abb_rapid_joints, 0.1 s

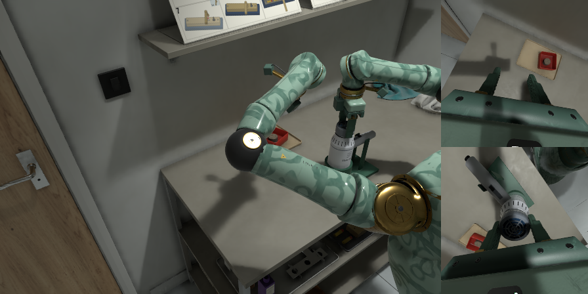R joints 117 -12 -76 66 146 -134 -130, 480 113 223, 1 -2 -100, -98 18 -1, 55. L joints 149 60 -107 115 -137 119 -140, 531 349 296, 49 30 -82, 52 -86 0, 56. Torso joints 204. Base. Camera -269 629 802, 80 -11 -59, -20 -98 -8
T_ROB_R: MoveAbsJ [117.2,-11.6,-76.2,66.0,146.3,-134.4,-130.0], vmax, fine, tool0;
T_ROB_R: g_MoveTo 55.3;
T_ROB_L: MoveAbsJ [148.5,60.5,-106.7,115.1,-137.0,118.8,-140.5], vmax, fine, tool0;
T_ROB_L: g_MoveTo 56.2;
Set_torso [204.0];
Set_base [0.0,0.0,0.0];

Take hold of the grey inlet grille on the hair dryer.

T_ROB_R: MoveAbsJ [121.4,-10.5,-82.3,66.5,147.1,-126.5,-109.7], vmax, fine, tool0;
T_ROB_R: g_MoveTo 45.4;
T_ROB_L: MoveAbsJ [148.5,60.4,-106.7,115.0,-136.9,118.8,-140.5], vmax, fine, tool0;
Set_base [-0.1,0.1,0.0];
